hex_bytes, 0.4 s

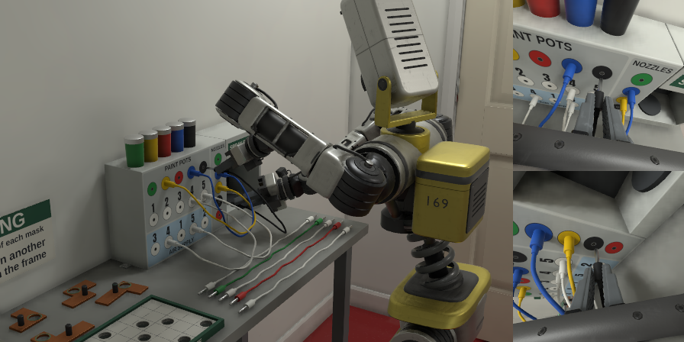R -50 665 1769, -94 33 4, 31 82 49, 13. L -93 540 1704, -69 57 44, 54 0 84, 13. Base. Camera 756, 0 31 95, 100 0 0

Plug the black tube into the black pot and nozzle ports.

7FC7F480F800800800FF08077F5807800800800FFF800800800
